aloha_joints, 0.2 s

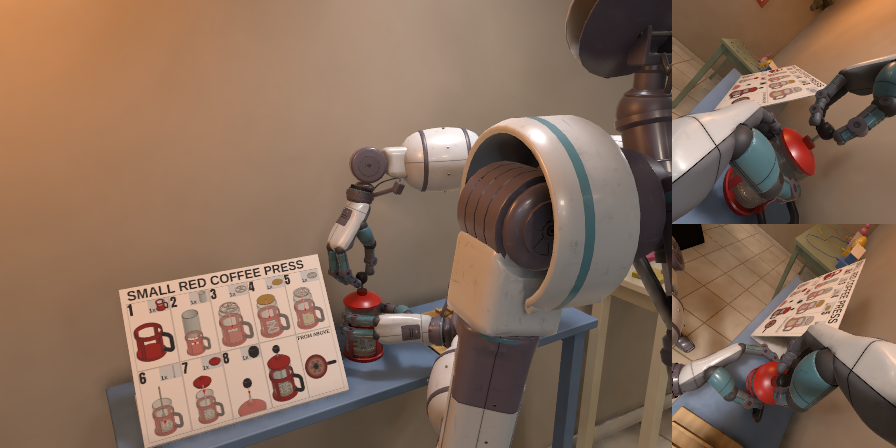R joints 107 4 -91 82 95 -73 -31, 632 241 206, 10 -32 -94, -28 90 -33, 25, tips 22 37 153, 33 82 155, 9 82 154. L joints 20 8 -28 111 -76 -90 160, 623 236 107, 93 35 -13, 35 -94 1, 81, tips 22 -9 153, 29 -107 154, 6 -112 154. Torso joints 495. Base. Camera -525 583 699, 93 -23 -29, -25 -97 -3
[0.351, 0.147, -0.487, 1.941, -1.330, -1.566, 2.784, 0.68, 0.022, -0.009, 0.153, 0.029, -0.107, 0.154, 0.006, -0.112, 0.154, 1.872, 0.070, -1.587, 1.424, 1.660, -1.274, -0.541, 0.21, 0.022, 0.037, 0.153, 0.033, 0.082, 0.155, 0.009, 0.082, 0.154, 0.495, 0.000, 0.000, 0.000]

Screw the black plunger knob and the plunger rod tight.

[0.351, 0.147, -0.487, 1.941, -1.330, -1.566, 2.785, 0.56, 0.023, -0.028, 0.152, 0.030, -0.093, 0.154, 0.005, -0.107, 0.154, 1.859, 0.041, -1.568, 1.381, 1.716, -1.357, -0.863, 0.18, 0.022, 0.035, 0.153, 0.033, 0.078, 0.155, 0.009, 0.077, 0.155, 0.495, 0.000, 0.000, 0.000]
